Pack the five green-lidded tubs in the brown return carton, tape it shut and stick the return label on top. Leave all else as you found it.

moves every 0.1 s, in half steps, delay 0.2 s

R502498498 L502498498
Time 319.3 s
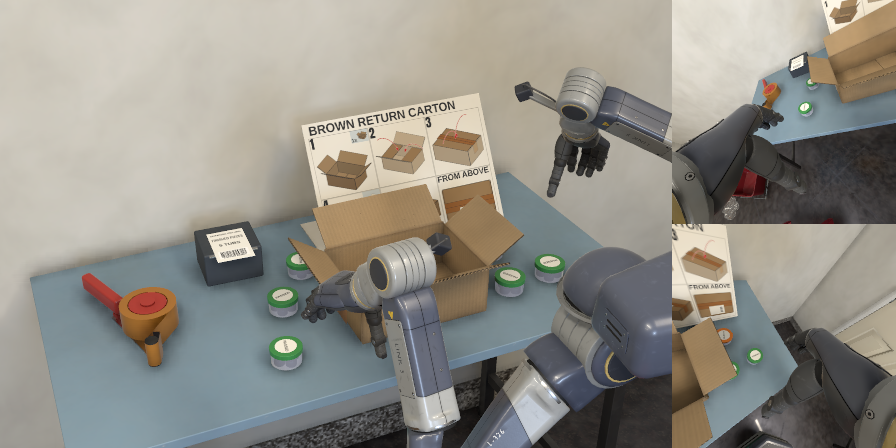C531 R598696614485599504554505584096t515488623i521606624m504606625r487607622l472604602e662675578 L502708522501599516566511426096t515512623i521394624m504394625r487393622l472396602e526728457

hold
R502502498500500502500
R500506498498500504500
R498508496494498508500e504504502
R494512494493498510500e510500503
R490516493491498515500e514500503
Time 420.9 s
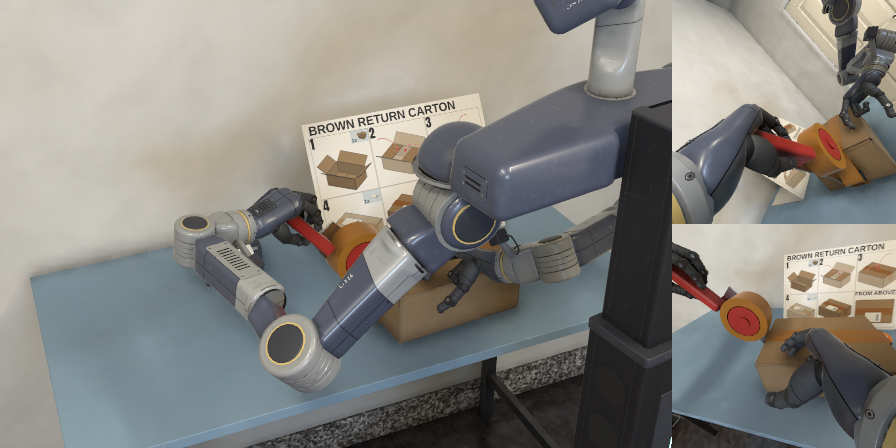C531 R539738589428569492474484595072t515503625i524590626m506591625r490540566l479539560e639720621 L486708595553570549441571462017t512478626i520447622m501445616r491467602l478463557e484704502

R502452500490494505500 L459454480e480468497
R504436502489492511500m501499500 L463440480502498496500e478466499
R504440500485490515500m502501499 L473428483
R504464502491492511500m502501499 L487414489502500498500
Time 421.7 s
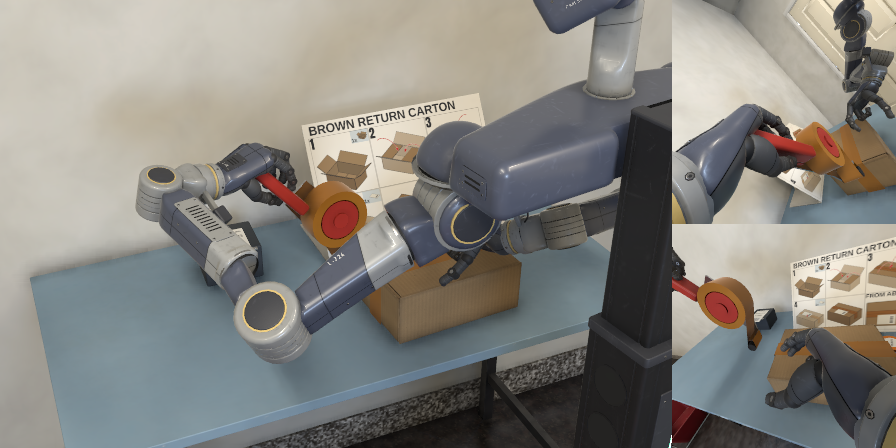C531 R539724589424562479467491594072t515503625i524590626m506590626r490540566l479539560e642716625 L475683590552570549440570462016t514477626i523447622m502445616r491467601l479462555e475690501

hold
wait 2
R504500500
hold
R504500500
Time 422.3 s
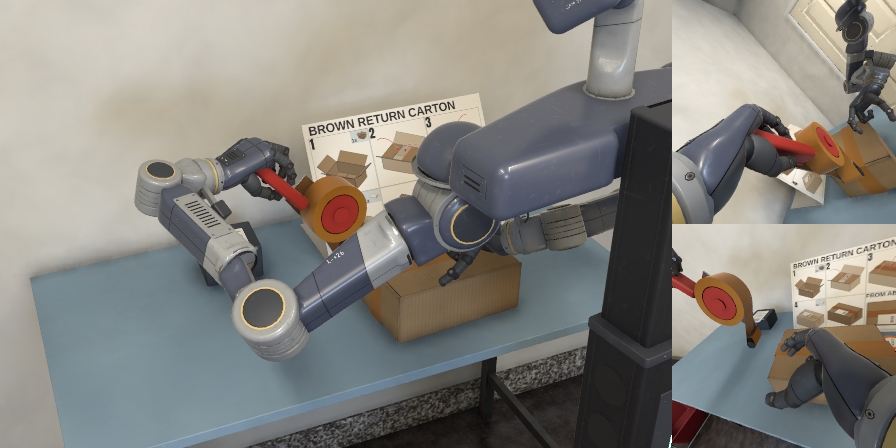C531 R539724589424561479467491594072t515503625i524590626m506590626r490540566l479539560e643716625 L475683590552570549441571462016t514477626i522446622m502445616r491467601l479462555e475689501

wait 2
B501500500
B508501498
B520502495
B533503492
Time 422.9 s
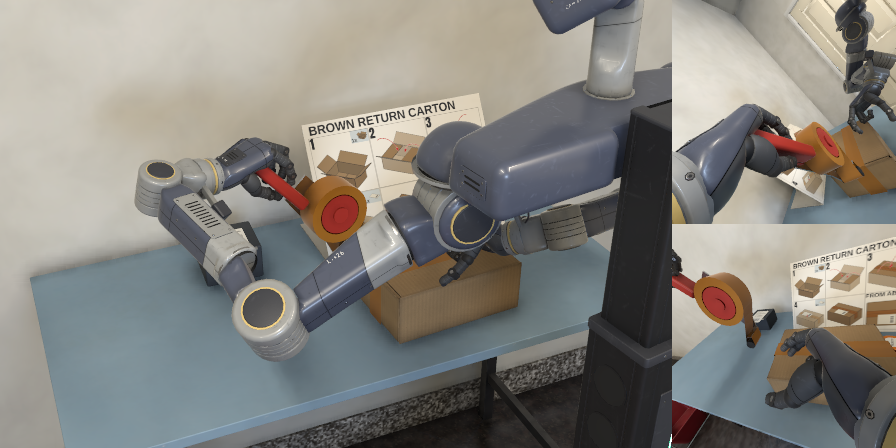C531 R539724590424561479467491594072t515503625i524590626m506590626r490540566l479539560e643716626 L475683591552570549441571462016t514477626i522446622m502445616r491467601l479462555e475689501

B542503489
B546504488
L502498504 B545504489
B538503491
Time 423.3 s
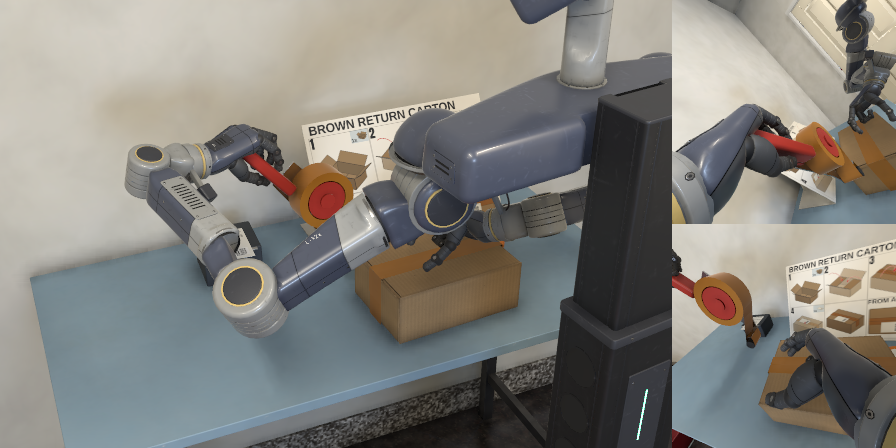C531 R532725604423561482470491595072t515503625i524590626m506590626r490540566l479539560e638716635 L467683607553570548440571463016t514477626i522446622m502445616r491467601l479462555e467689515

B526502493
B511501497
B503506498
B504516496
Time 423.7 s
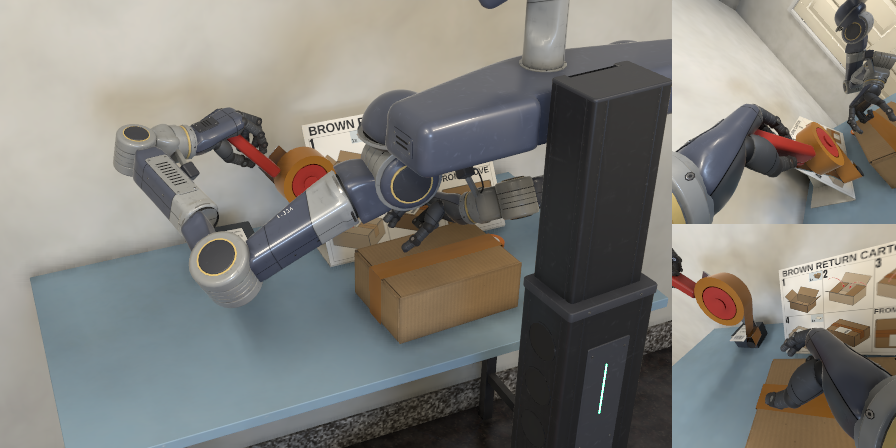C531 R525725619423561483472491596072t515503625i524590626m506590626r490540566l479539560e631716648 L461683624554570546439571465016t514477626i522446622m502445616r491467601l479462555e457689532

B509529492
B514541488
B517549486
B519553485
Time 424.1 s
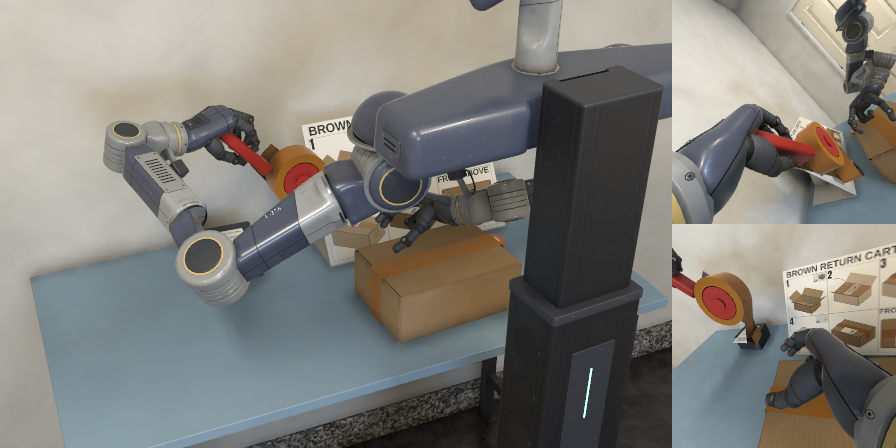C531 R519724617422561485474491596072t515503625i524590626m506590626r490540566l479539560e625716646 L455682622555570545438570466016t514477626i522446622m502445616r491467601l479462555e449689533

B519554485
B517551485
B514544487
B512534490
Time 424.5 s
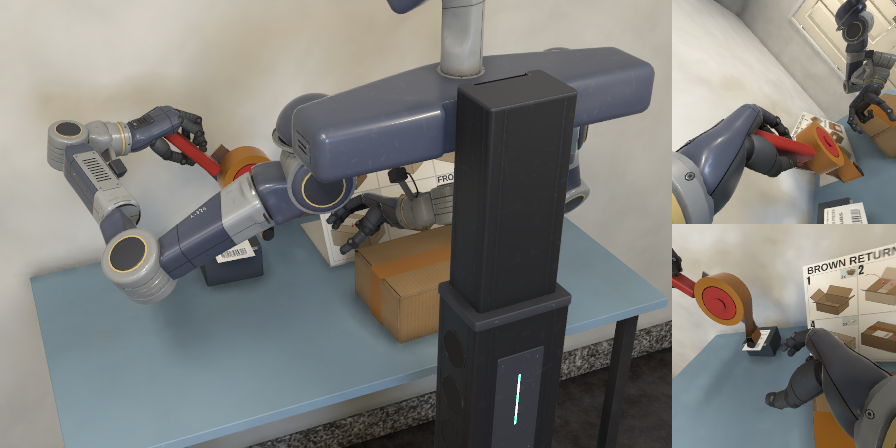C531 R495725617422561488478491597072t515503625i524590626m506590626r490540566l479539560e605716642 L431683626557570543437571469016t514477626i522446622m502445616r491467601l479462555e424689537

B508522494
B503510497
hold
hold
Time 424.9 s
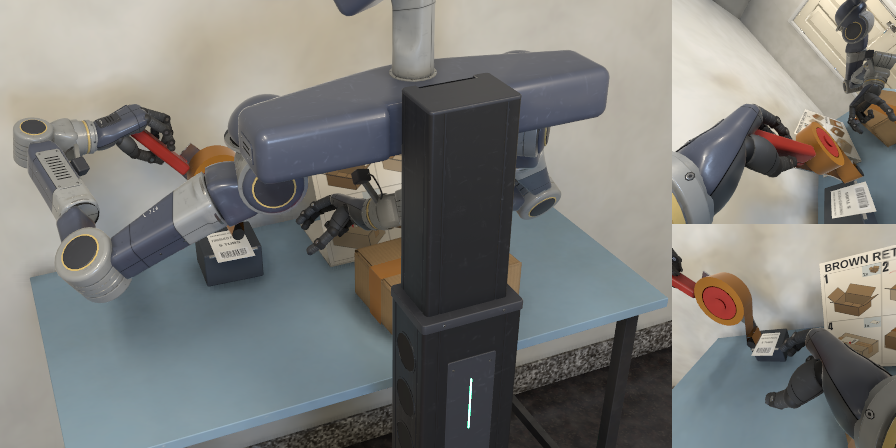C531 R482725618422562490481491598072t515503625i524590626m506590626r490540566l479539560e591715639 L418683628558570541436571470016t514477626i522446622m502445616r491467601l479462555e406689540

hold
hold
hold
hold
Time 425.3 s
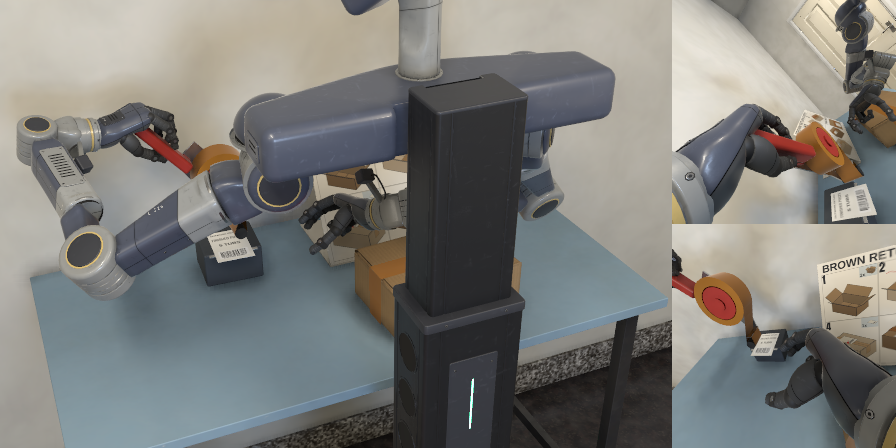C531 R484724618421561490481491598072t515503625i524590626m506590626r490540566l479539560e591716638 L420683628558570541436571471016t514477626i522446622m502445616r491467601l479462555e407689539

hold
hold
hold
L496516462488498505500
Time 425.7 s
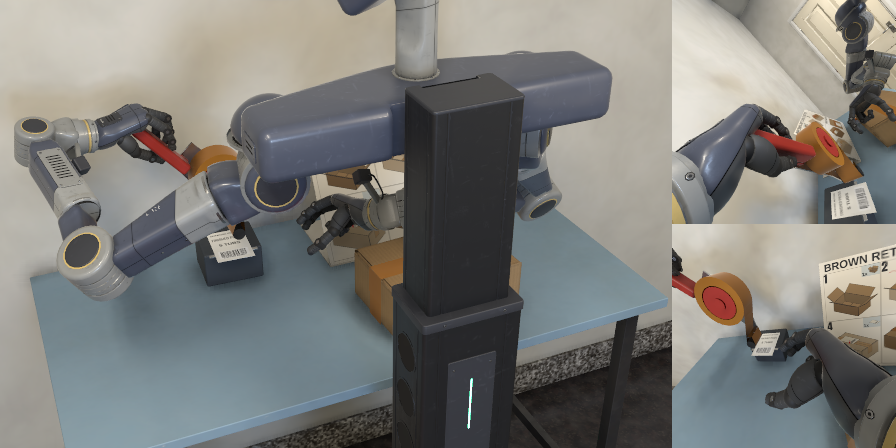C531 R483725618422561490481491598072t515503625i524590626m506590626r490540566l479539560e591716638 L419683628558570541436571471016t514477626i522446622m502445616r491467601l479462555e406689540

L488536427475494513500
L486542417469492516500r500502498e513482437
L484542427469494516500e509474447
L481540443471494516500m504512492r500501498e506474462
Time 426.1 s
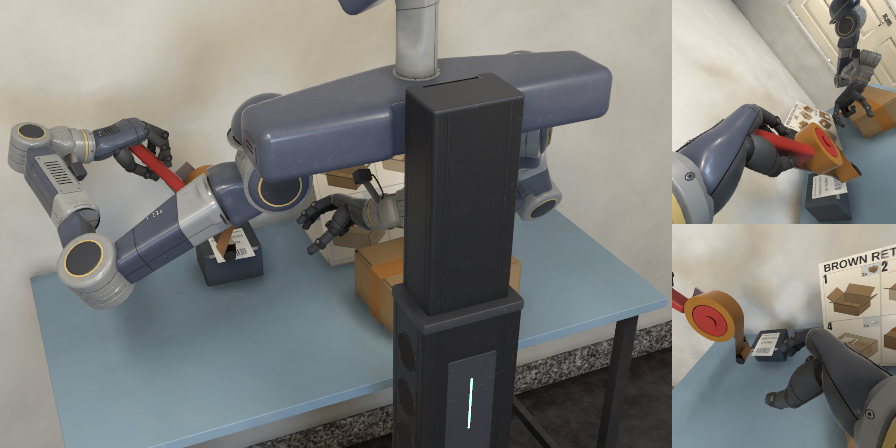C531 R483725618422561490481491598072t515503625i524590626m506590626r490540566l479539560e591716638 L417689618552579533432562460016t514477626i522446622m502445616r491468600l479462555e408688533

L478538457471492518500m504512491r500500499
L478530465471490518500
L482524471471490516500r501502497
L489516475471488514500
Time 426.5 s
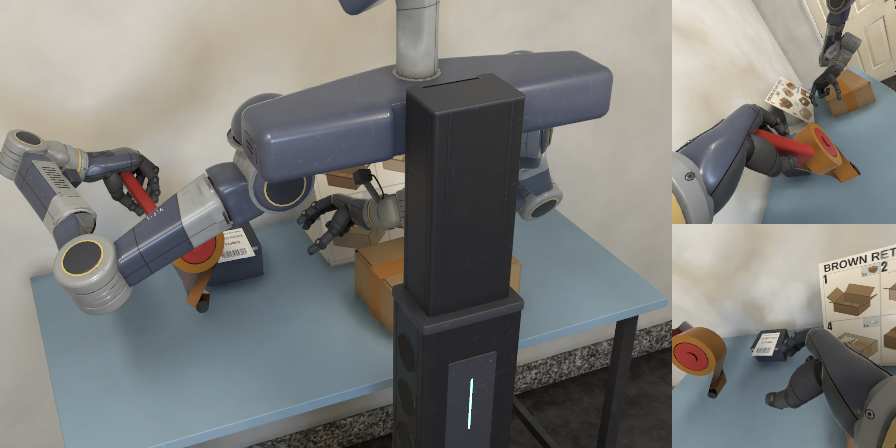C531 R483725618422561490481491598072t515503625i524590626m506590626r490540566l479539560e591716638 L412699605539591516428541444016t514477626i522446622m501445616r491469599l479462555e410683523

L493512478471488514500
L497510478471486516500e497462486
L501512480473486513500
L503524486484492507500
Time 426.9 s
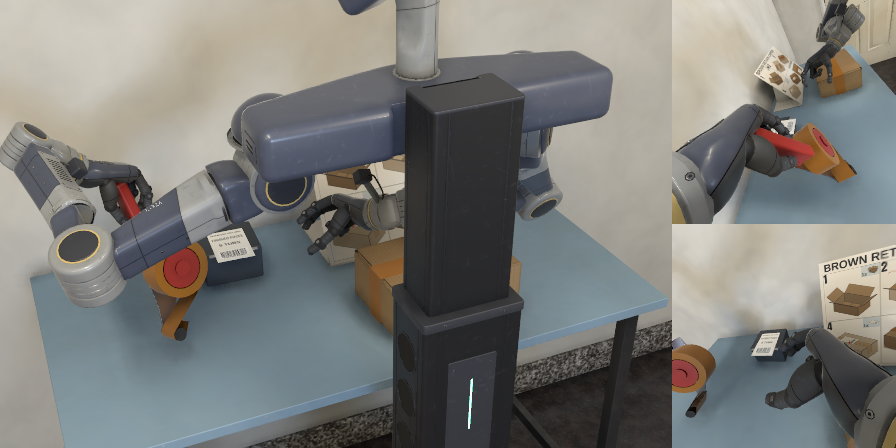C531 R483725618422561490481491598072t515503625i524590626m506590626r490540566l479539560e591716638 L408704599527596498431518430016t514477626i522446622m502445616r492470597l479462555e410677520

L502534496496498502500
L502532500
L502520500
L504506498
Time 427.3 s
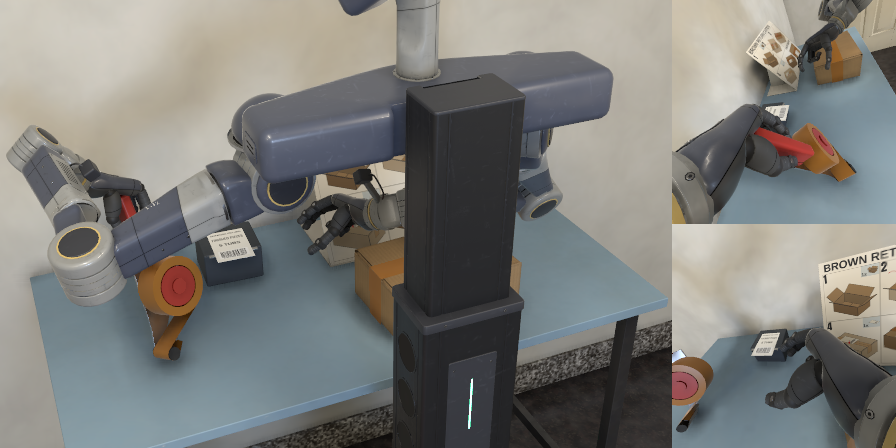C531 R483724618422561490481491598072t515503625i524590626m506590626r490540566l479539560e591716638 L408711597522597489434507425016t515477626i522445622m502445616r492471596l479462555e410675518

L504502498500500500500
hold
hold
Lr498490511l501501505
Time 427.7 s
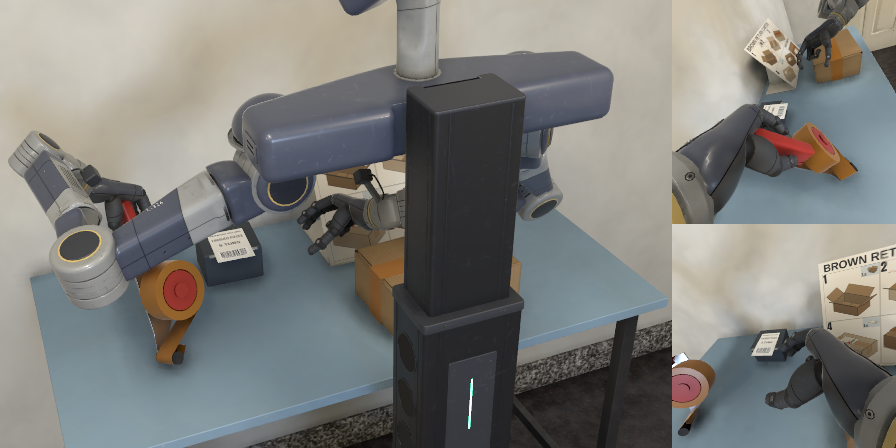C531 R483724618422561490481491598072t515503625i524590626m506590626r490540566l479539560e591716638 L408712597523597489434507425016t516477626i522445622m502446615r492471596l479462555e411676518

Ll501500507
Lm504512491r496489511l500500508
Lr496488509l498500508
Lr496487509l498499508
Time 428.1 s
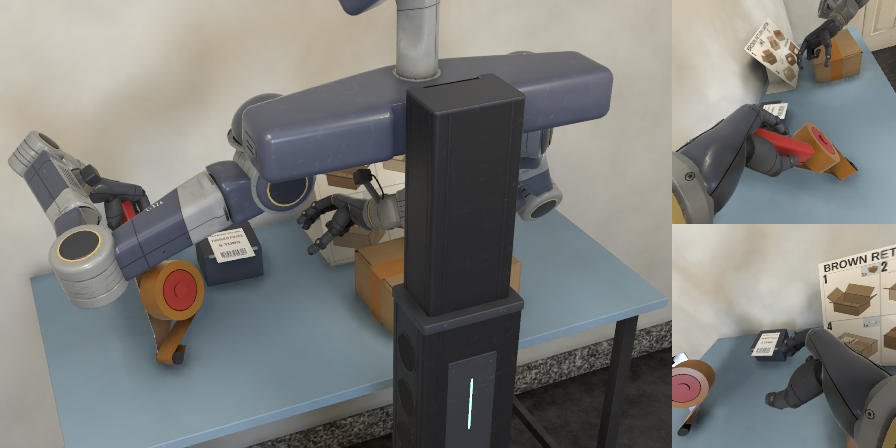C531 R483725618422561490481491598072t515503625i524590626m506590626r490540566l479539560e591716638 L408712597523597488434507425016t516477626i522445622m502446615r490462606l480463560e411676518

Lr498486508l498498508
Lr500485507l499497508
Lr501485505l499496508
Lr502486503l500495508
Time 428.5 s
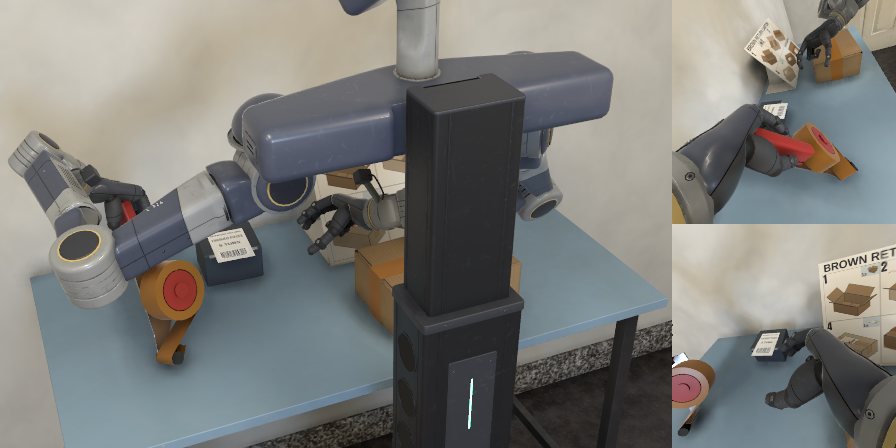C531 R483725618422561490481491598072t515503625i524590626m506590626r490540566l479539560e591716638 L408712597523597488434507425016t516477626i522445622m502446615r486445618l478461571e411676518

Lr501488501l500494508
hold
hold
L479514517504508506500e487498523
